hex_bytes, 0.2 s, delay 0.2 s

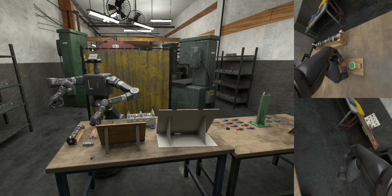R -784 388 1156, -8 99 8, -68 0 -73, 18, tips 17 24 107, 17 70 108, 6 43 74, -10 40 66, -22 39 60. L -472 575 1176, 7 99 -8, 74 0 67, 10, tips 18 -29 107, 18 -64 108, 6 -44 69, -9 -40 61, -21 -39 55. Base. Camera 590, 0 26 97, 100 1 0

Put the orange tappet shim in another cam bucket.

800800800800800800D0B8008008008008008008008008008008008008008008008017FD7A6800800800FFF8008008008008008008028007E68008008008027FC7EC800800800
